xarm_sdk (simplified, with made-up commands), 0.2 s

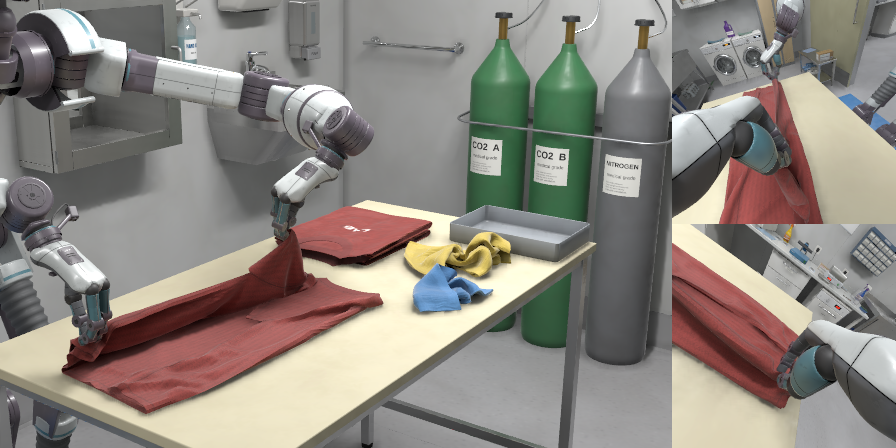R 625 -234 77, 0 0 -100, 100 0 0, 0, tips 22 54 151, 30 72 154, 5 68 153. L 682 249 159, -33 1 -94, -2 100 1, 0, tips 20 -49 153, 26 -60 154, 5 -62 155. Base. Camera 1918 -1256 764, -56 77 -29, 81 59 0
right.set_servo_cartesian([624.6, -234.3, 76.8, 179.9, 0.3, 89.7])
right.set_gripper_position(0)
right.move_thumb(22.1, 53.7, 150.8)
right.move_index(29.6, 72.0, 154.3)
right.move_middle(5.3, 67.9, 153.0)
left.set_servo_cartesian([682.5, 249.0, 159.4, 179.3, -19.5, -178.6])
left.set_gripper_position(0)
left.move_thumb(19.6, -48.7, 152.9)
left.move_index(26.3, -60.5, 154.0)
left.move_middle(4.5, -62.1, 154.8)
base.move(0.0, 0.0, 0.0)

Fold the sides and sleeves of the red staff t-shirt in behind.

right.set_servo_cartesian([629.5, -234.4, 73.1, 179.8, 0.2, 89.7])
right.move_thumb(24.0, 70.9, 143.1)
right.move_index(29.1, 55.0, 147.3)
right.move_middle(5.9, 62.3, 150.2)
left.set_servo_cartesian([701.4, 249.6, 143.4, 178.8, -21.5, -178.5])
left.set_gripper_position(4)
left.move_thumb(24.5, -75.6, 142.1)
left.move_index(28.9, -43.7, 146.8)
left.move_middle(6.5, -51.6, 149.4)
